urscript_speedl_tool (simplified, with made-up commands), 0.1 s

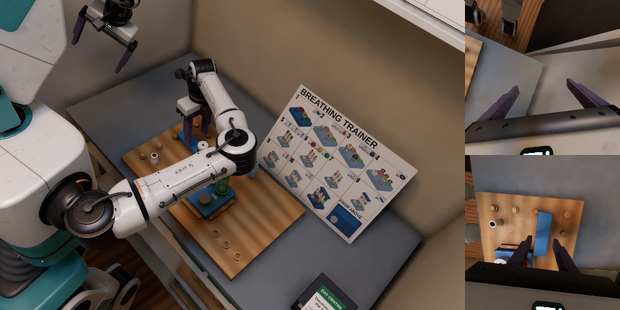R 9 895 769, 0 100 -1, 77 0 64, 56. L -301 722 894, -43 89 15, -86 -45 22, 128. Base. Camera 993, 11 78 61, 99 -14 0

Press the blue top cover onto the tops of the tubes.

right: speedl(in_tool([-0.002, 0.001, 0.030, 0.00, 0.00, 0.00]), a=5)
right: rq_move(144)
left: speedl(in_tool([0.000, 0.000, 0.000, 0.00, 0.00, 0.00]), a=5)
left: rq_move(0)
set_base([0.000, 0.000, 0.00])
